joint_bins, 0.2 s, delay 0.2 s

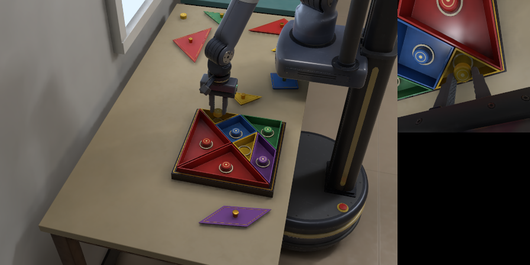R joints -55 52 91 0 36 -35, 318 365 70, 0 0 -100, 100 0 0, 29. Torso joints 582. Base. Camera 55 1515 1075, 20 -70 -68, -97 -26 -2

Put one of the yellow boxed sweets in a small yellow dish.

129 134 128 130 122 124 62 128 128 128 128
